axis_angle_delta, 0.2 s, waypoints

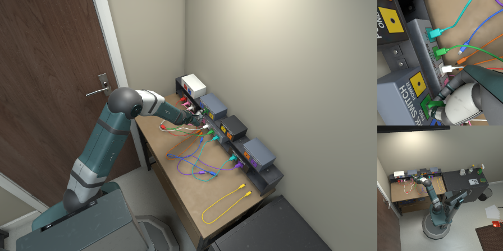R 297 -644 159, 45 -89 -5, -13 -1 -99, 0, tips 15 38 124, 17 59 126, 7 45 62. Base. Camera -330 -141 977, 54 -35 -76, -52 -85 3

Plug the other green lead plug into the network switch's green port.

position: -0.1 -0.1 0.2; rotation: -0.99 0.11 -0.07 0.4; thumb: 0.0 -0.1 -0.1; index: 0.0 -0.2 -0.2; middle: 0.0 -0.3 0.6
